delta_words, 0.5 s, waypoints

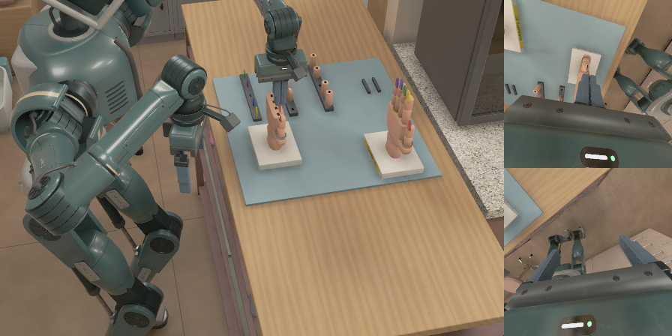R -117 996 1013, 0 100 0, -15 0 -99, 110. L 61 1108 1341, 0 100 0, -98 0 -20, 1. Base. Camera 2215, 0 70 71, 100 0 0

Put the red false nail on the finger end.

R right 0 L right 1 down 11 tipaway 0 close 1 B500500500
